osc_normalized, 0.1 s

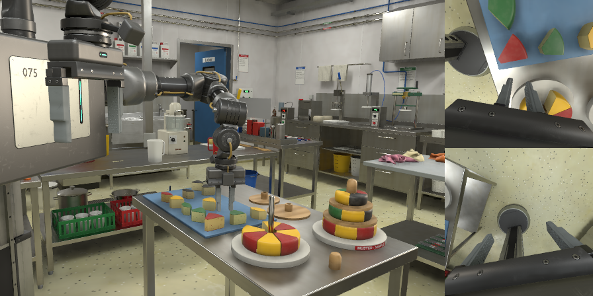R 347 -172 382, 0 0 -100, 0 -100 0, 110. L 396 382 97, 0 0 -100, 89 46 0, 26. Base. Camera 680 -618 439, -28 95 -15, 96 29 2

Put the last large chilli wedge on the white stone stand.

[0.000, 0.000, 0.000, 0.000, 0.000, 0.000, -1.00, -0.040, 0.052, 0.001, -0.002, -0.001, -0.250, -0.21, 0.000, 0.000, 0.000]
